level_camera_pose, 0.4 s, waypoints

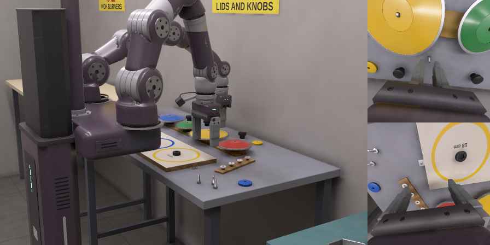R 68 425 1520, 0 100 0, -51 0 86, 94. L 142 465 1890, 1 100 0, -45 0 89, 24. Base. Camera 512, 0 24 97, 100 1 0
R517606630500600500449500586094 L536616723501600500455500589024 B500500500

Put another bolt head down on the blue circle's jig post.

L536620723
